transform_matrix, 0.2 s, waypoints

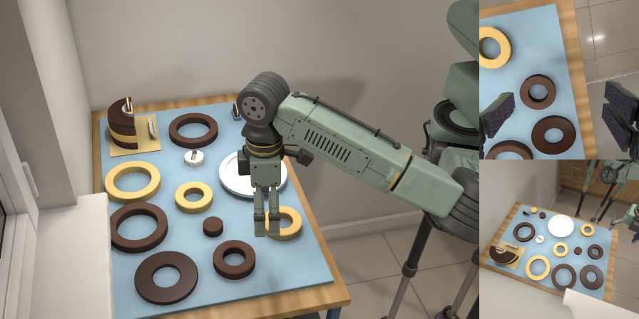R 676 89 218, -3 9 -100, 22 97 8, 97. Base. Camera 876 737 943, -17 -73 -66, -97 23 0
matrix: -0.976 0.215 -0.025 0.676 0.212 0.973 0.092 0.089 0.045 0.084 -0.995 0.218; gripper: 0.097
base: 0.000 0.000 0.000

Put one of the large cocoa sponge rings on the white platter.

matrix: -0.930 0.367 -0.025 0.699 0.358 0.919 0.163 0.065 0.083 0.142 -0.986 0.212; gripper: 0.057
